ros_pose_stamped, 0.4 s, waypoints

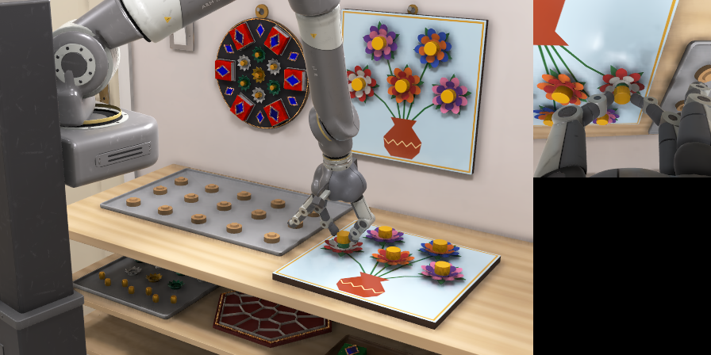R 589 -165 867, 28 9 -96, -14 99 5, 27, tips 0 -26 176, 30 113 167, 0 24 178, -30 110 168. Base. Camera -680 -1134 1527, 69 65 -32, 69 -72 1
pose: {position: {x: 0.5887, y: -0.1651, z: 0.8667}, orientation: {x: -0.065, y: 0.987, z: 0.036, w: 0.144}}
gripper: {position: 0.0268}
thumb: {thumb_x: 0.0000, thumb_y: -0.0258, thumb_z: 0.1758}
index: {index_x: 0.0303, index_y: 0.1132, index_z: 0.1666}
middle: {middle_x: 0.0000, middle_y: 0.0242, middle_z: 0.1781}
ring: {ring_x: -0.0303, ring_y: 0.1101, ring_z: 0.1679}
base: {forward: 0.0000, left: 0.0000, turn_left: 0.000}

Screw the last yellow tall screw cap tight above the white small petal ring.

pose: {position: {x: 0.5896, y: -0.1648, z: 0.8589}, orientation: {x: -0.056, y: 0.989, z: 0.033, w: 0.136}}
gripper: {position: 0.0119}
thumb: {thumb_x: 0.0000, thumb_y: -0.0231, thumb_z: 0.1751}
index: {index_x: 0.0303, index_y: 0.1167, index_z: 0.1638}
middle: {middle_x: 0.0000, middle_y: 0.0190, middle_z: 0.1761}
